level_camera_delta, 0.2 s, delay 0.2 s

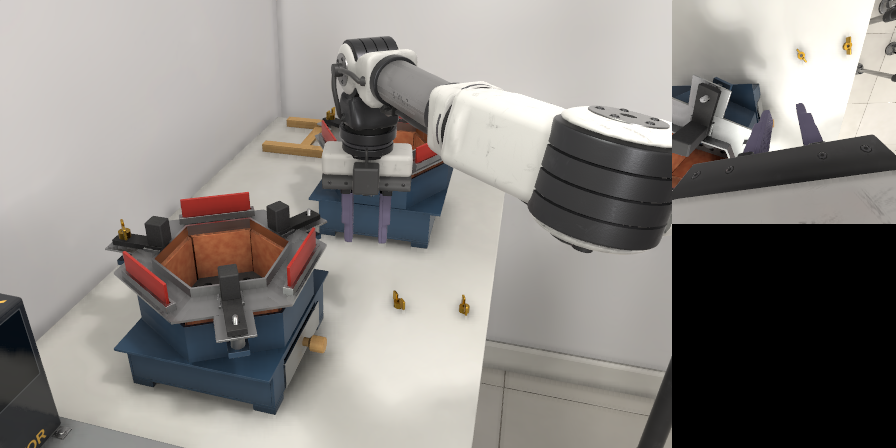R 38 427 723, 0 100 -1, 100 0 -8, 34. Base. Camera 1369, 0 50 87, 100 0 0

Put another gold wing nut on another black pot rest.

R543596541500487500500 B500500500
